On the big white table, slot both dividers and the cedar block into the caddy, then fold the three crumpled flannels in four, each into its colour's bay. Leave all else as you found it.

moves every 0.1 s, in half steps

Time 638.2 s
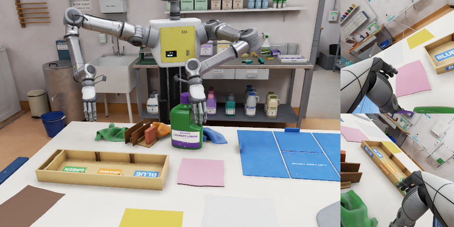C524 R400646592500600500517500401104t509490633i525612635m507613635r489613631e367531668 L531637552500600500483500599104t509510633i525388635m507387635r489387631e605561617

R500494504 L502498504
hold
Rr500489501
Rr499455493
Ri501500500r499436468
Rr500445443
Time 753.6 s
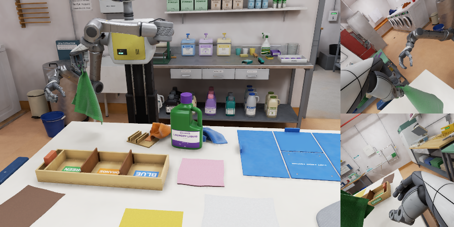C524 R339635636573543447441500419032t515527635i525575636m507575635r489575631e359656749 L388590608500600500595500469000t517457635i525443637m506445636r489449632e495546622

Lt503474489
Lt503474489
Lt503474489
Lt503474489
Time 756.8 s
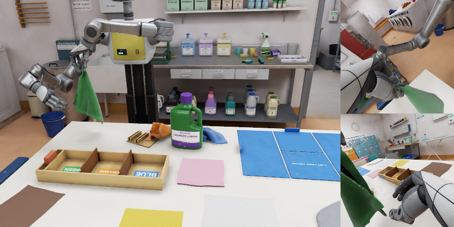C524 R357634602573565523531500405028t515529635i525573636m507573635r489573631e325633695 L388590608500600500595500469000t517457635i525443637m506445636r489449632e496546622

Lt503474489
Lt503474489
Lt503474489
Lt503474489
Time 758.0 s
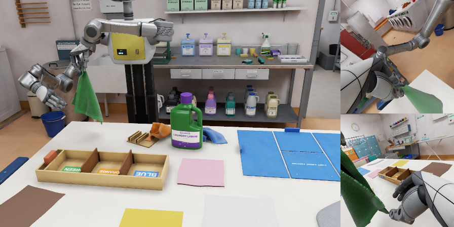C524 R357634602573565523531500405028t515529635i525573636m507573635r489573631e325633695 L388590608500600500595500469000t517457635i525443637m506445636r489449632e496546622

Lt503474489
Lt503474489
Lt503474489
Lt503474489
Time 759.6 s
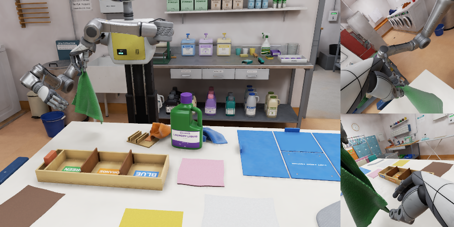C524 R360634603573565523531500405028t515529635i525573636m507573635r489573631e326634696 L388590608500600500595500469000t517457635i525443637m506445636r489449632e496546622

R531504519 Lt503474489
R531504519 Lt503474489
R525500517 Lt503474489
R521498517 Lt503474489
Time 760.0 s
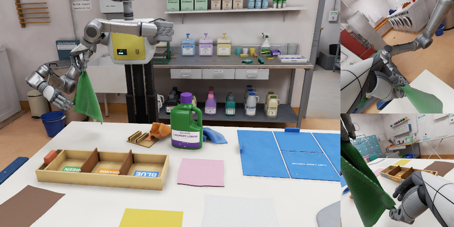C524 R365635607573565523531500405028t515529635i525573636m507573635r489573631e328637699 L388590608500600500595500469000t517457635i525443637m506445636r489449632e496546622

R513498520 Lt503474489
R508498523 Lt503474489
R507494521 Lt503474489
R511492519 Lt503474489
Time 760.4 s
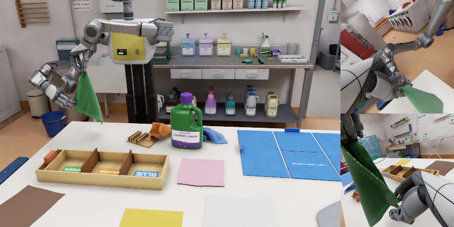C524 R366635611573565523530500405028t515529635i525573636m507573635r489573631e328638703 L388590608500600500595500469000t517457635i525443637m506445636r489449632e496546622

R516492517 Lt503474489
R520492515 Lt503474489
R518492512 Lt503474489
R515492509 Lt503474489
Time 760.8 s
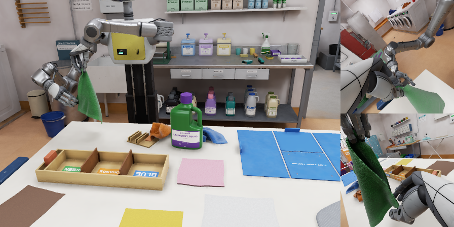C524 R370634613573565523530500405028t515529635i525573636m507573635r489573631e328639705 L388590608500600500595500469000t517457635i525443637m506445636r489449632e496546622

Lt503474489
R506496504 Lt503474489
R503498503 Lt503474489
Lt503474489
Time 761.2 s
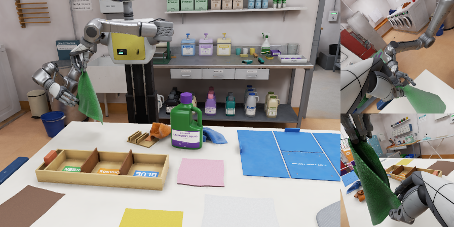C524 R370633613573565523531500405028t515529635i525573636m507573635r489573631e329640705 L388590608500600500595500469000t517457635i525443637m506445636r489449632e496546622

Lt503474489
Lt503474489
Lt503474489
Lt503474489
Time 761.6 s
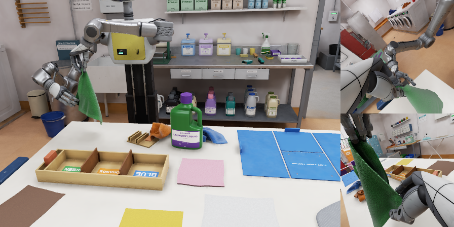C524 R370633613573565523531500405028t515529635i525573636m507573635r489573631e329640705 L388590608500600500595500469000t517457635i525443637m506445636r489449632e496546622

Lt503474489
Lt503474489
Lt503474489
Lt503474489
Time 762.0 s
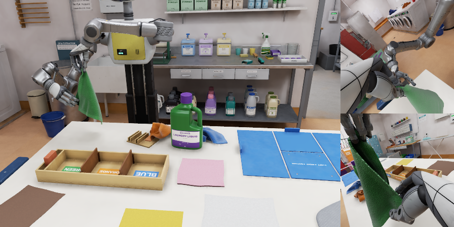C524 R370633613573565523531500405028t515529635i525573636m507573635r489573631e329640705 L388590608500600500595500469000t517457635i525443637m506445636r489449632e496546622

Lt503474489
Lt503474489
Lt503474489
Lt503474489
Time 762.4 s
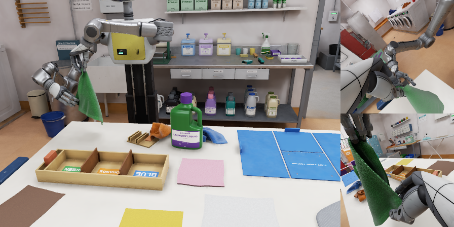C524 R370633613573565523531500405028t515529635i525573636m507573635r489573631e329640705 L388590608500600500595500469000t517457635i525443637m506445636r489449632e496546622

Lt503474489
Lt503474489
Lt503474489
Lt503474489
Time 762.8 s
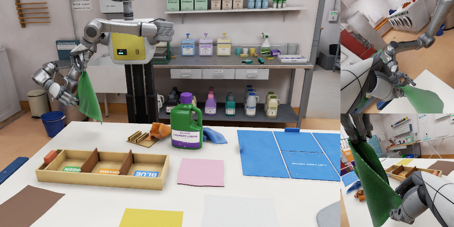C524 R370633613573565523531500405028t515529635i525573636m507573635r489573631e329640705 L388590608500600500595500469000t517457635i525443637m506445636r489449632e496546622

Lt503474489
Lt503474489
Lt503474489
Rt500503500i500498500m500498500r500499500 Lt503474489
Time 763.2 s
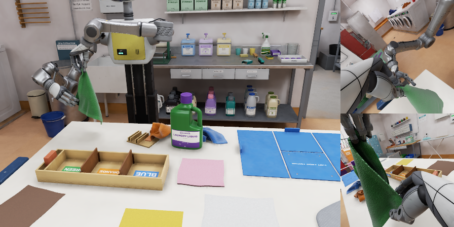C524 R370633613573565523531500405028t515529635i525573636m507573635r489573631e329640705 L388590608500600500595500469000t517457635i525443637m506445636r489449632e496546622

R503498501t501506500i500494500m500495500r500496500 Lt503474489
Rm500495500r500496500 Lt503474489
Rt501506500i500494500m500495500r500496500 Lt503474489
Rt501505500i500494500m500495500r500496500 Lt503474489
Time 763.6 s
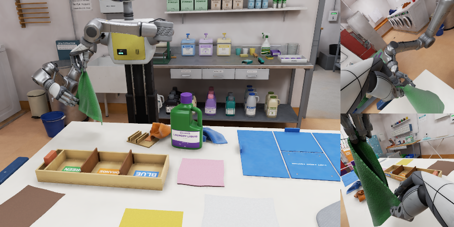C524 R370633613573565523531500405016t516535635i525567636m507568635r489569631e329640705 L388590608500600500595500469000t517457635i525443637m506445636r489449632e496546622

Rt501505500i500494500m500495500r500496500 Lt503474489
Rt501505500i500494500m500495500r500496500 Lt503474489
Rt501505500i500494500m500494500r500496500 Lt503474489
Rt501505500i500494500m500494500r500496500 Lt503474489
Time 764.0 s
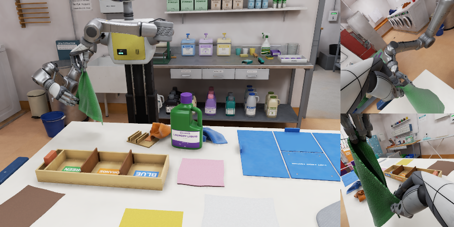C524 R370633613573565523531500405003t517541635i525559636m507561636r489564631e329640705 L388590608500600500595500469000t517457635i525443637m506445636r489449632e496546622

Rt501505500i500493500m500494500r500495500 Lt503474489
Rt501506499i500492498m500494499r500495500 Lt503474489
Rt501508499m500493499r500495500 Lt503474489
Rt501506499i499496499m500498499r500495500 Lt503474489
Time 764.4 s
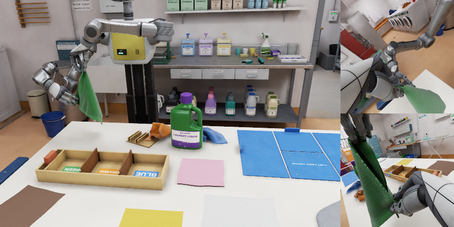C524 R370633613573565523531500405000t516539636i526554636m507556637r489558631e329640705 L388590608500600500595500469000t517457635i525443637m506445636r489449632e496546622

Rt502516496i498493498m499496498r500493500 Lt503474489
Rt503525491i496488495m499493496 Lt503474489
Rt504529488i495484493m499490495 Lt503474489
Rt504529488 Lt503474489
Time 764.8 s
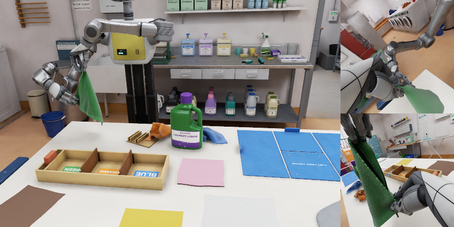C524 R370633613573565523531500405000t517542636i523557636m507556636r489552631e329640705 L388590608500600500595500469000t517457635i525443637m506445636r489449632e496546622

R504498500t503528489 Lt503474489
Rt503528489m499492496 Lt503474489
R505498498t503528489 Lt503474489
R505498498t503528489 Lt503474489
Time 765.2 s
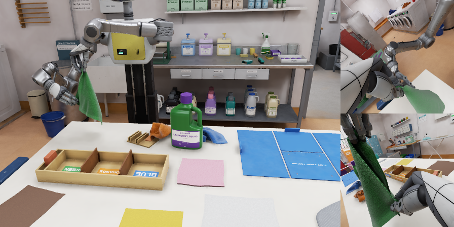C524 R371633613573564523531500405000t517542636i520557636m506555636r489551631e329640704 L388590608500600500595500469000t517457635i525443637m506445636r489449632e496546622

R505498498t503528489 Lt503474489
R505498498t503528489 Lt503474489
R505496498t503528489 Lt503474489
R505496498t503528489 Lt503474489
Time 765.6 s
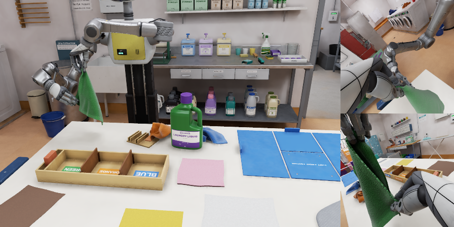C524 R371633612573564523531500405000t517542636i520557636m506555636r489551631e329639703 L388590608500600500595500469000t517457635i525443637m506445636r489449632e496546622

R505498498t503528489 Lt503474489
Rt503528489 Lt503474489
R504498500t503528489 Lt503474489
R504498498t503528489e508502488 Lt503474489
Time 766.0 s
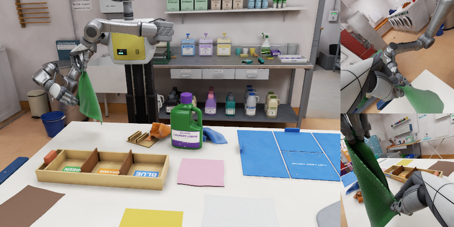C524 R372633611573565523531500405000t517542636i520557636m506555636r489551631e329639703 L388590608500600500595500469000t517457635i525443637m506445636r489449632e496546622

R505498498t503528489 Lt503474489e496498500
Rt503528489 Lt503474489
Rt503528489 Lt503474489
Rt503528489 Lt503474489
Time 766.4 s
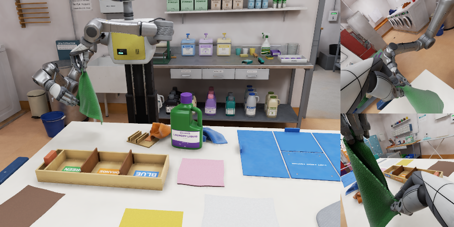C524 R372633610573565523531500405000t517542636i520557636m506555636r489551631e331639702 L388590608500600500595500469000t517457635i525443637m506445636r489449632e496545622

Rt503528489 Lt503474489
Rt503528489 Lt503474489
Rt503528489 Lt503474489
Rt503528489 Lt503474489
Rt503528489 Lt503474489
R503496501t503528489 L503500501500498500500t503474489
R501492497500500504500t503528489 L505504498500492500500t503474489
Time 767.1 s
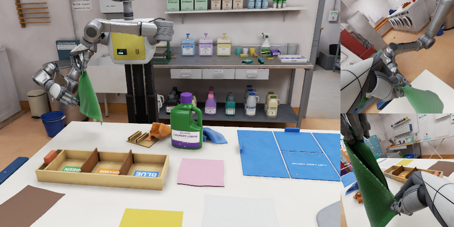C524 R372633610573565523531500405000t517542636i520557636m506555636r489551631e331639702 L388590608500600500595500470000t517457635i525443637m506445636r489449632e496545622

R500486489499500512500t503528489 L510510489498482501500t503474489
R498478481496502520500t503528489 L518518477498468501500t503474489
R495470474494504525500t503528489 L525524469500458500500t503474489
R489466470493504529500t503528489 L531530462500450500500t503474489e535494504
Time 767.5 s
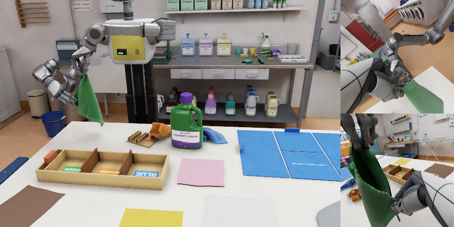C524 R371631607567571522530501405000t517542636i520557636m506555636r489551631e328636697 L390593604500600500599500486000t517457635i525443637m506445636r489449632e501545622

R485462467492504532500t503528489 L535534460498446501500t503474489
R483460468493506534500t503528489 L537536459498446501500t503474489
R485458467493506534500t503528489 L537538459500446500500t503474490
R485458467492506532500t503528489 L534542458500444500500t503474490
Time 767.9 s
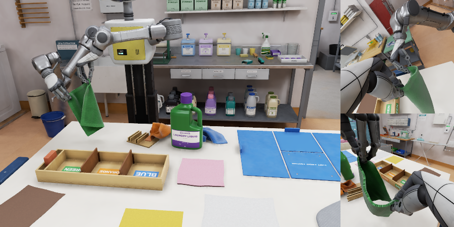C524 R366623599547587515525503403000t517542636i520557636m506555636r489551631e324627688 L398602594500600500596500528000t517457635i525443637m506445636r489449632e508545623

R490460467491506533500t503528489 L530540460498444501500t503474490
R492462468491506533500t503528489 L528538461498444501500t503474489
R496466467491504533500t503528489 L526532460498446501500t503474489
R496474467491504533500t503528489 L523524459498446501500t503474489
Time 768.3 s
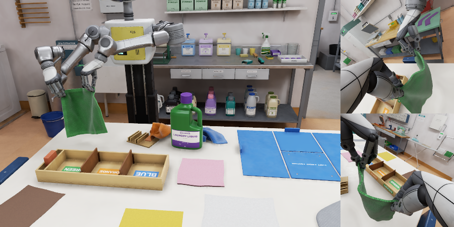C524 R363616591526596508521503402000t517542636i520557636m506555636r489551631e322618679 L403610585500600500578500563000t517456635i525443637m506445636r489449632e510551623

R494482468491506533500t503528489 L524520461500446500500t503474489e488518497
R493488470491506528500t503528489 L526514464499448498500t503474489
R493490475492506526500t503528489 L526508466499456498500t503474489
R492494482493504519500t503528489 L522504475497466499500t503474489
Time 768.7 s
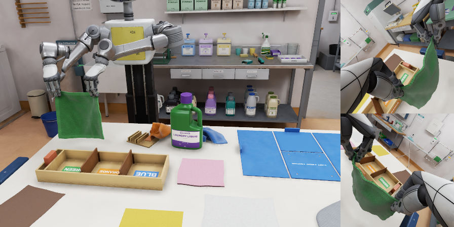C524 R360614584506600502517501401000t517542636i520557636m506555636r489551631e322613673 L408613577500600500551500586000t517456635i525443637m506445636r489449632e508554622

R495496489495502513500t503528489 L516502486498478501500t503474489
Rt503528489 L507500497t503474489
Rt503528489 Lt503474489
Rt503528489 L502496504499500498500t503474489
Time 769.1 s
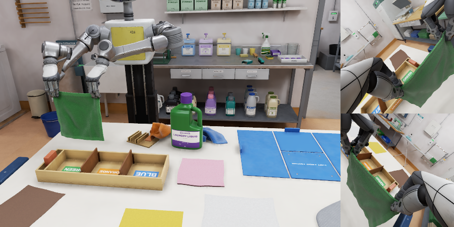C524 R359613582500600500516500401000t517542636i520557636m506555636r489551631e322611673 L410614575499600500542500591000t517456635i525443637m506445636r489449632e508555622

Rt503528489 Lt503474489
Rt503528489 Lt503474489
Rt503528489 Lt503474489
Rt503528489 Lt503474489
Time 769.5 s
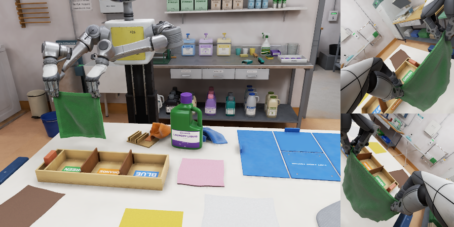C524 R359614582500600500516500401000t517542636i520557636m506555636r489551631e322611673 L410613575500600500542500591000t517456635i525443637m506445636r489449632e508555622

Rt503528489 Lt503474489
Rt503528489 Lt503474489
Rt503528489 Lt503474489
Rt503528489 Lt503474489
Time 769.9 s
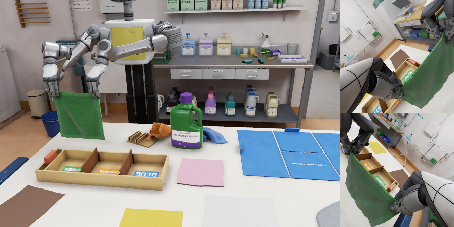C524 R359614582500600500516500401000t517542636i520557636m506555636r489551631e322612673 L410613575500600500542500591000t517456635i525443637m506445636r489449632e508555622

Rt503528489 Lt503474489
Rt503528489 Lt503474489
Rt503528489 L503500501t503474489
R502508505t503528489 L502508504t503474489
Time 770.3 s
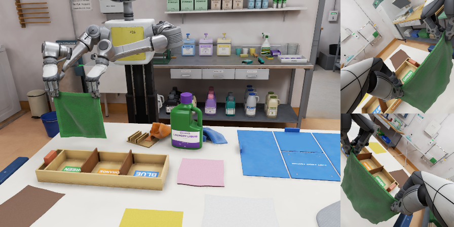C524 R359614582500600500516500401000t517542636i520557636m506555636r489551631e322612673 L410614575500600500542500591000t517456635i525443637m506445636r489449632e508555622

R503522507t503528489 L501522508t503474489
R504542514t503528489 L505542515t503474489
R505558520t503528489 L505560522t503474489
R507566534t503528489 L507566534t503474489
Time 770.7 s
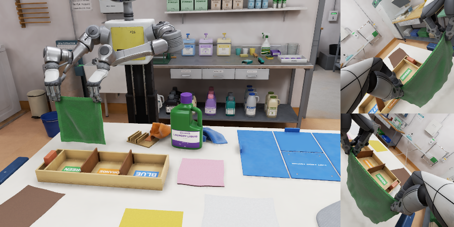C524 R360622584500600500516500401000t517542636i520557636m506555636r489551631e322616677 L410622577500600500542500591000t517456635i525443637m506445636r489449632e508560622

R508562547t503528489 L508562547t503474489e511540504
R510554561t503528489 L511554559t503474489
R511550569t503528489 L511550569t503474489
R512550571t503528489 L512548571t503474489
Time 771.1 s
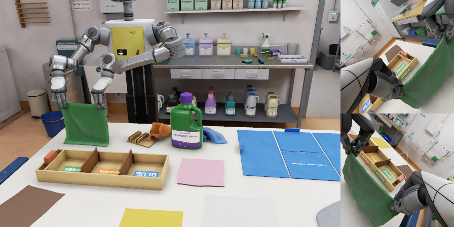C524 R361634596500600500516500401000t517542636i520557636m506555636r489551631e321626689 L412634588500600499542501591000t517456635i525443637m506445636r489449632e511569623

R511554568t503528489 L511554569t503474489
R510558566t503528489 L512560565t503474489e506544508
R511560563t503528489 L511560563t503474489
R511560563t503528489 L509560564t503474489
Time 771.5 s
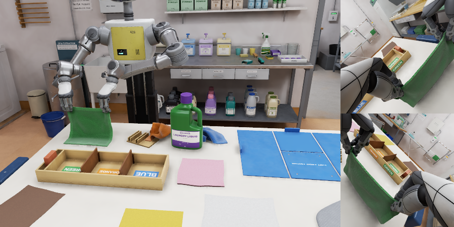C524 R363646609500600500516500401000t517542636i520557636m506555636r489551631e320633704 L414646602500600499542501591000t517456635i525443637m506445636r489449632e513578625

R511560563t503528489 L509560564t503474489
R511558563t503528489 L511560563t503474489
R511558563t503528489 L511560563t503474489e500550515
R510556561t503528489 L510556561t503474489e498546516
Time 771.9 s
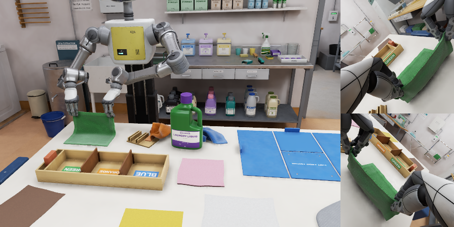C524 R365658622500600500516500401000t517542636i520557636m506555636r489551631e321639719 L415658614500600499542500591000t517456635i525443637m506445636r489449632e513590628

R509552559t503528489e516522570 L509552559t503474489e499546518
R509548555t503528489 L509548555t503474489e499546518
R510546552t503528489 L510546551t503474489e499542518
R507534541t503528489 L507536541t503474489e499532513
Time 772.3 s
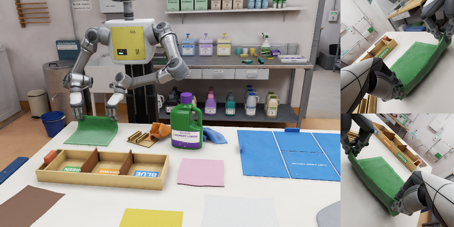C524 R366669633500600500516500401000t517542636i520557636m506555636r489551631e324643733 L417669626500600499542500591000t517456635i525443637m506445636r489449632e513599632

R504522529t503528489 L504524529t503474489
R503512516t503528489 L503512516t503474489
Rt503528489 Lt503474489
Rt503528489 Lt503474489
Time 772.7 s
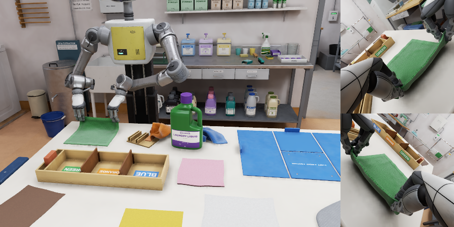C524 R367672637500600500516500401000t517542636i520557636m506555636r489551631e325644738 L417672630500600499542500591000t517456635i525443637m506445636r489449632e513602633

Rt503528489 L503498501t503474489
Rt503528489 Lt503474489
Rt503528489 Lt503474489
Rt503528489 Lt503474489
R500498500t503528489 Lt503474489
Rt503528489 Lt503474489
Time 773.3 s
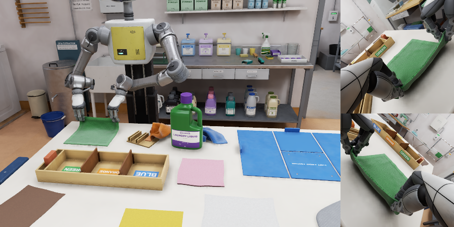C524 R367672637500600500516500401000t517542636i520557636m506555636r489551631e325644738 L417672630500600500542500591000t517456635i525443637m506445636r489449632e513602633

Rt503528489 Lt503474489
Rt503528489 Lt503474489
Rt503528489 Lt503474489
R502494499t503528489 L502496499t503474489
R500488491t503528489 L500490491t503474489
R497480479t503528489 L499482478t503474489
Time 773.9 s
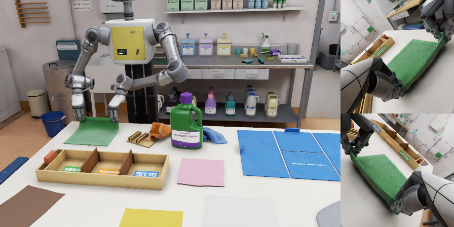C524 R367671636500600500516500401000t517542636i520557636m506555636r489551631e325644736 L417671629500600500542500591000t517456635i525443637m506445636r489449632e513602633

R494472463t503528489 L496470462t503474489
R495466450t503528489 L494464448t503474489e501460482
R492468438500502500500t503528489 L491468436501502502500t503474489e498456481
R491478432t503528489 L490478428t503474489e495462485
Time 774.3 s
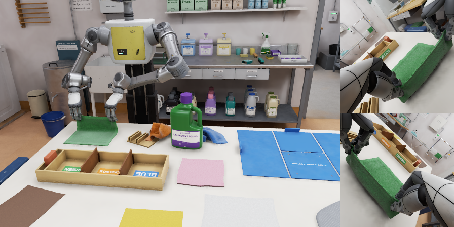C524 R365666628500600500516500401000t517542636i520557636m506555636r489551631e323642725 L416666620500600500542500591000t517456635i525443637m506445636r489449632e513595630

R491490425t503528489 L490490423t503474489
R490500423t503528489 L490502423t503474489
R490512428498502501500t503528489 L489514426498502501500t503474489
R489522432t503528489 L490522430t503474489e478498495
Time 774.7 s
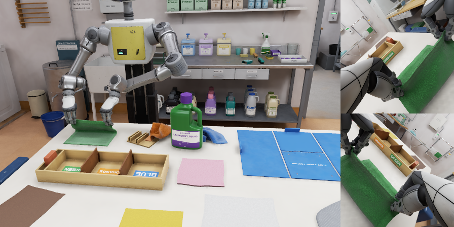C524 R363666610500600501515501401000t517542636i520557636m506555636r489551631e325640712 L413666602500600500543500590000t517456635i525443637m506445636r489449632e511591628

R491532436t503528489 L490530434t503474489
R491534441t503528489 L491534441t503474489
R493538450t503528489 L493538450t503474489
R494538461t503528489 L495540460t503474489
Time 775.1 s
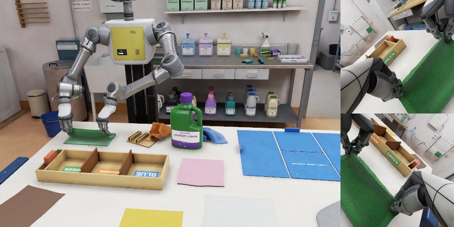C524 R360673597500600501514501401000t517542636i520557636m506555636r489551631e328639704 L411673589500600500544500590000t517456635i525443637m506445636r489449632e506593628

R497538473t503528489 L498538472t503474489
R500532480t503528489 L498532481t503474489
R501522488t503528489 L500524489t503474489
R501512493t503526490m500494497r500501500 L499514494t503476490i497515494m500506496r500499500
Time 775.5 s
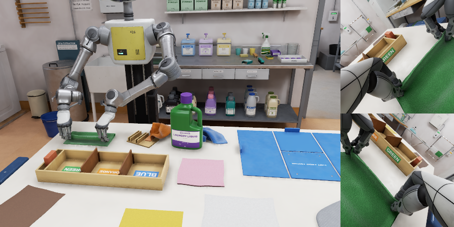C524 R360680592500600500514500401000t517542636i520557636m506555636r489551631e330639701 L410680584500600500544500590000t517456635i525443637m506445636r489449632e502598629

R501506497t501513495i503491497m500503499r500508501 Lt501489495i499505498m501498499r500491501
Rt499495498i505508500m500513500r500518501 L503500501t498507498i500489500m501487499r500486501
Rt498486498i503516499m500514499r500521500 Lt497516499i499484499m500484500r500484500
Rt498484499i502518499m500516500 Lt497518499i499485498m500483500r500483500
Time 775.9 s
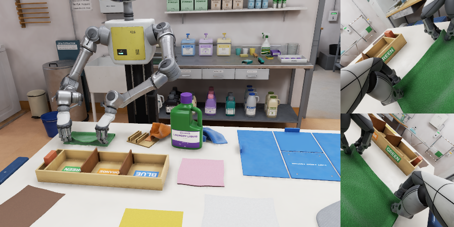C524 R360681592500600500514500401009t517538634i524562636m507565635r489567632e331640701 L410681584500600500544500590010t517461634i525436636m507434635r489436632e502598630

Rt498488500i501513499m500509500 Lt498512501i499490499m500491501r500491499
Rt499496500i501504500 Lt499504500m500497500r500494499
Li500499500
Lt500499500m500501500r500499500
hold
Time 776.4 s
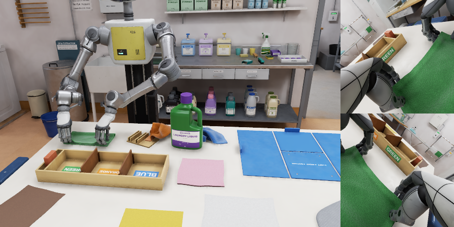C524 R360681592500600500514500401031t515527634i525574635m507574635r489574631e331640701 L410681584500600500544500590031t515473634i525426635m507426635r489426631e502598630

hold
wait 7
R498488501 L502488499e495486494
R497478497 L505478496
R492464493 L508464490
